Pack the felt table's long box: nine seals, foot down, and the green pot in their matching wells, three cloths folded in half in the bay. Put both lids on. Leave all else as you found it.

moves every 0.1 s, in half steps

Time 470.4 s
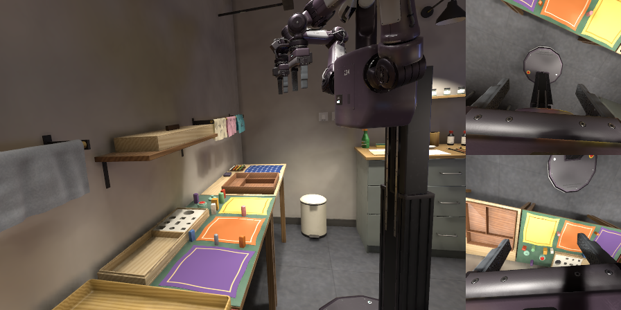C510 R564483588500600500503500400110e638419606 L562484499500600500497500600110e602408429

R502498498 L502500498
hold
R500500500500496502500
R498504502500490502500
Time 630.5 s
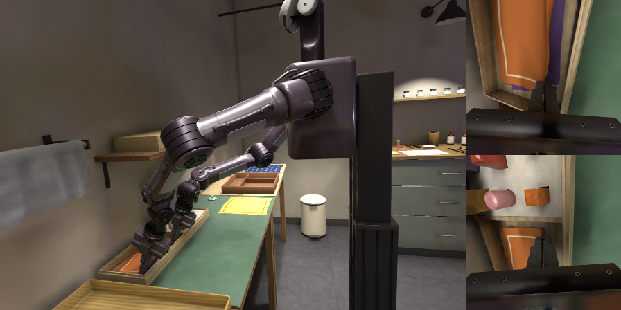C510 R431622501461591511588540476003e528549536 L417622451461591511588541476002e476513391

hold
hold
R504498500500500502511 L502498500500500500512
hold
hold
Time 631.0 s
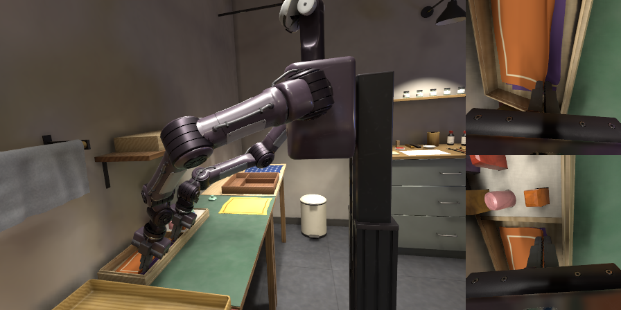C510 R431622501460591511588541476003e529549536 L417622451461591511588541476006e476513391

hold
hold
hold
hold
hold
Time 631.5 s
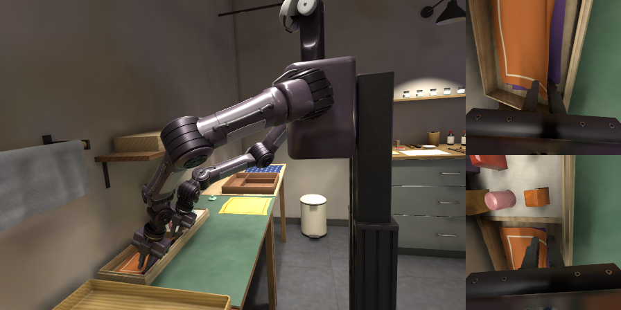C510 R431622501460591511588541476014e529549536 L417622451461591511588541476014e476513391

R504492500 L506490499
R508484499 L510482499
R514474498 L512472497500500502500
R521468496500500502500 L519468496e499480486
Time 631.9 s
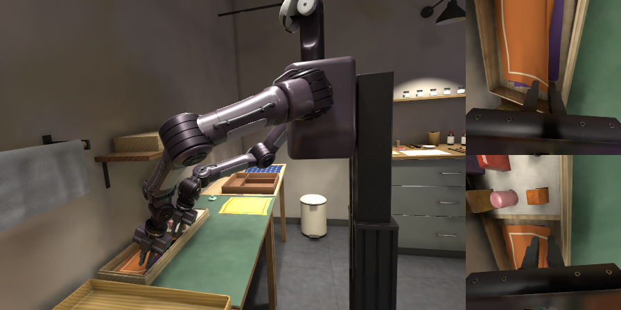C510 R433618501460591511588541476014e530550537 L419618450460591511588541476014e476511388

R529462495502500504500 L527462493502500504500e503476476
R535460494502500504500 L533460493501500506500
R537462492501500506500 L539462490501500506500
R539466492501500506500 L541464490502500504500
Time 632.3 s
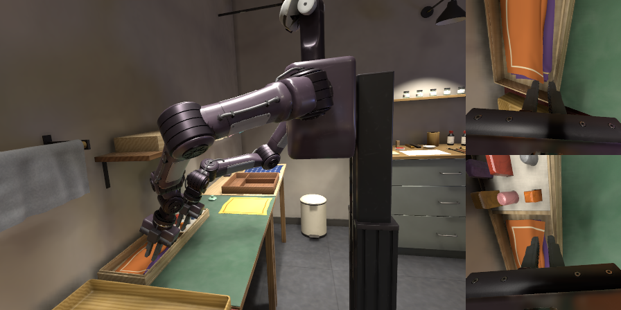C510 R440609499456589512586545476014e536552541 L426610448456589512586545476014e478506380

R541468490501500506500 L541466490502500504500
R539466490501500506500 L539466492501500506500
R535470492502500504500 L535470492501500506500
R531474493502500504500 L531474493
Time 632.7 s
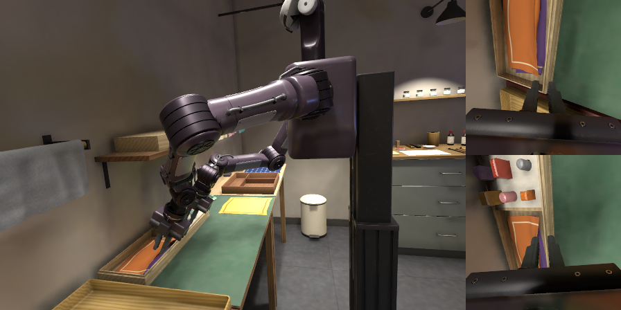C510 R448603497453587512584549477014e542555544 L434603446453587513584549477014e482503373

R523482496 L523482494500500502500
R516488498 L516486498500500502500
L510492499500500502500
R504496498
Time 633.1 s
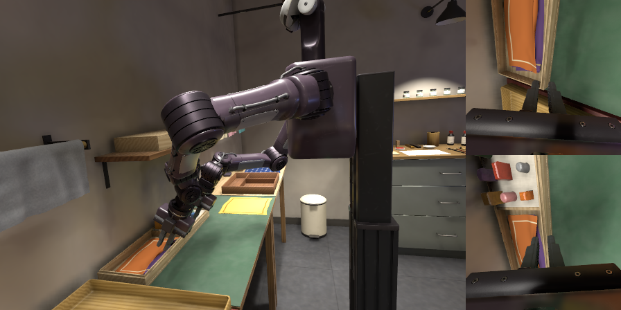C510 R450601496452587513584550477014e544556545 L437600445452587513584550477014e483502370

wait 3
L502498502
hold
R504500500
hold
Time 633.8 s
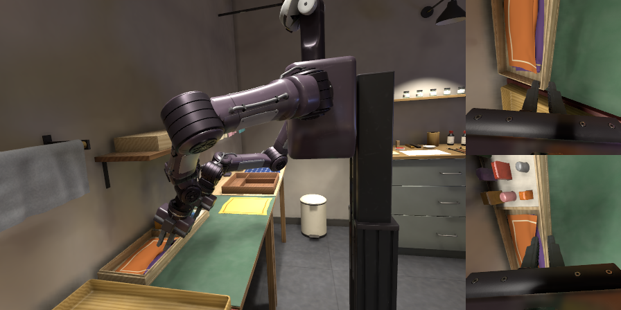C510 R451601496452587513584550477014e544556545 L436601445452587513584550477014e483503370

hold
R502498502500500502500
hold
B500498500
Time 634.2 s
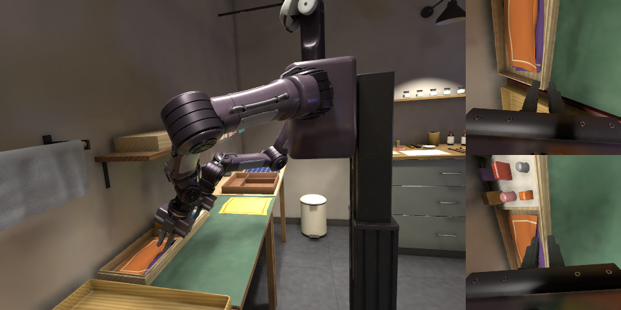C510 R451601496452587513583550477014e544555545 L436601445452587513584550477014e483503370

B500490500
B500479500
B500468500
B500459500
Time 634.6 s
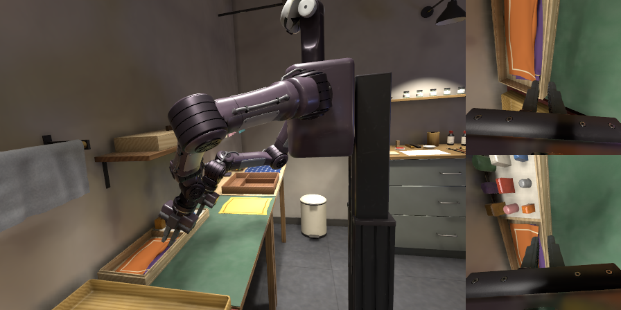C510 R453601505452587513583550477014e547555554 L439601455452587513584550477014e485503378

B500450500
B500444500
B500439500
B500436500
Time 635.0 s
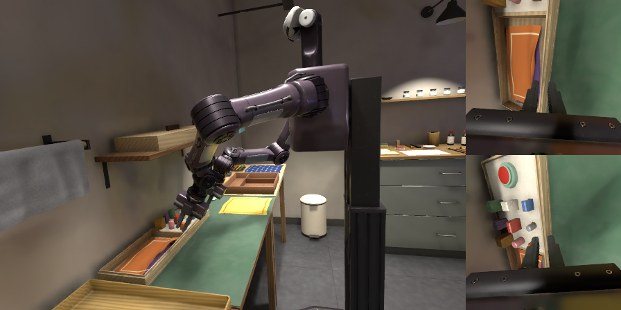C510 R460601530452587513583550477014e553555577 L446601480452587513584550477014e491503401

B500435500
B500436500
B500438500
B500442500
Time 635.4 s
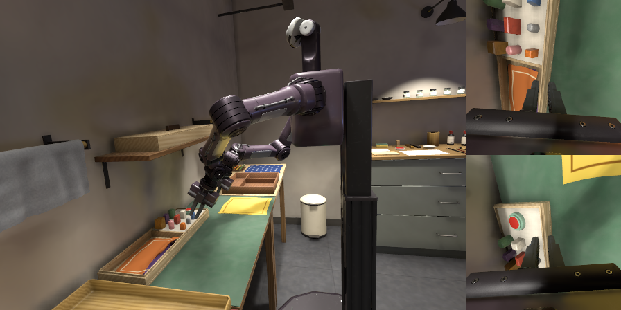C510 R467601558451587513583550477014e560555604 L453600507452587513584550477014e499503428

B500448500
B500456501
B500466501
B500476500
